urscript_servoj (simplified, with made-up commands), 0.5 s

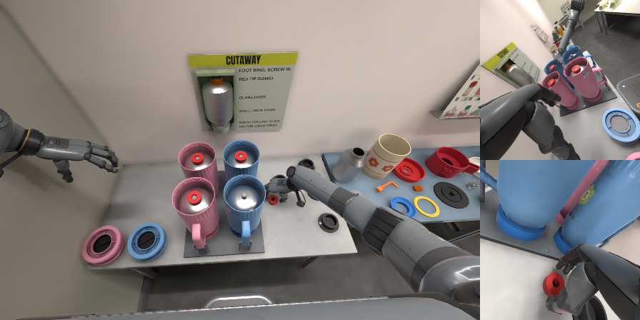R joints 30 28 -50 51 89 -39 -70, 544 -178 34, 0 0 -100, 42 91 0, 55, tips 17 11 123, 27 82 125, 6 83 124, -13 40 66. L joints 4 57 10 101 92 -90 -60, 479 407 378, 1 0 -100, -32 95 0, 96, tips 17 13 122, 29 -106 123, 6 -107 125, -18 -107 121. Torso joints 802. Base. Camera 125 -4 869, 61 -3 -79, -5 -100 0
right: servoj([0.5302, 0.4819, -0.8683, 0.8935, 1.5555, -0.6730, -1.2159])
right: rq_move(110)
right: set_thumb([0.017, 0.011, 0.123])
right: set_index([0.027, 0.082, 0.125])
right: set_middle([0.006, 0.083, 0.124])
right: set_ring([-0.013, 0.040, 0.066])
left: servoj([0.0663, 0.9935, 0.1718, 1.7704, 1.6037, -1.5790, -1.0550])
left: rq_move(0)
left: set_thumb([0.017, 0.013, 0.122])
left: set_index([0.029, -0.106, 0.123])
left: set_middle([0.006, -0.107, 0.125])
left: set_ring([-0.018, -0.107, 0.121])
set_torso([0.802])
set_base([0.000, 0.000, 0.0000])

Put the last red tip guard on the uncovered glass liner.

right: servoj([0.5566, 0.4151, -0.8396, 0.7589, 1.5967, -0.6796, -1.3226])
right: rq_move(108)
right: set_index([0.027, 0.083, 0.125])
right: set_ring([-0.013, 0.041, 0.066])
left: servoj([0.0674, 0.9934, 0.1709, 1.7685, 1.6039, -1.5792, -1.0557])
set_base([0.000, 0.000, -0.0002])
